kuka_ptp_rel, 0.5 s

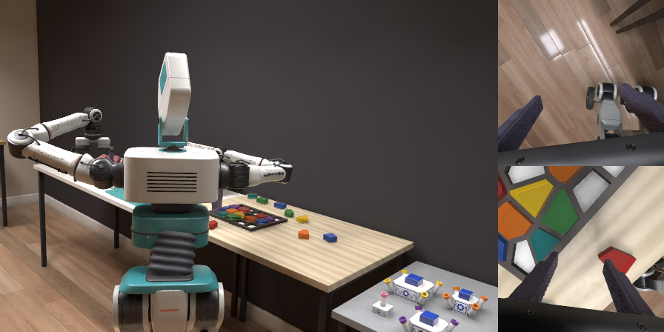R joints 81 50 -75 115 -92 100 -5, 409 -210 69, 0 0 -100, -93 36 -1, 74. L joints 142 72 -111 121 -61 106 -115, 320 320 227, 0 0 -100, 24 -97 0, 128. Torso joints 280. Base. Camera -1549 9 656, 97 -18 -19, -17 -98 5

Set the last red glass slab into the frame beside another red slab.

R: PTP_REL {A1 -3.06, A2 -0.52, A3 -1.04, A4 10.70, A5 -1.67, A6 -1.55, A7 29.88}
